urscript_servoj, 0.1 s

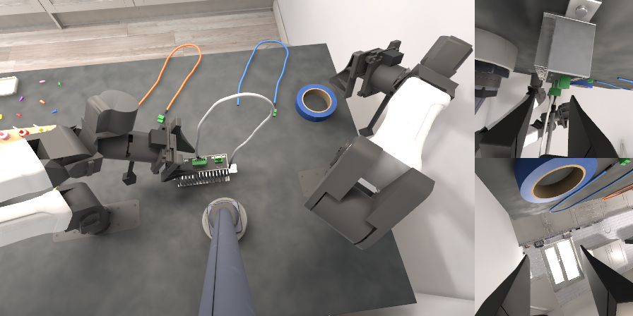R joints -50 -48 152 34 31 -35, 273 -346 122, 88 29 -38, -26 96 12, 75. L joints 57 -43 156 14 61 -21, 134 54 84, -4 -85 -53, 100 -5 1, 50. Camera -102 -10 621, 39 -7 -92, -17 -98 0
servoj([-0.8681, -0.8457, 2.6544, 0.5859, 0.5379, -0.6135]) # right
rq_move(0) # right
servoj([1.0021, -0.7547, 2.7310, 0.2411, 1.0585, -0.3662]) # left
rq_move(85) # left

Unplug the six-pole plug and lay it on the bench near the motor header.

servoj([1.0021, -0.7514, 2.7311, 0.2405, 1.0588, -0.3656]) # left
rq_move(130) # left
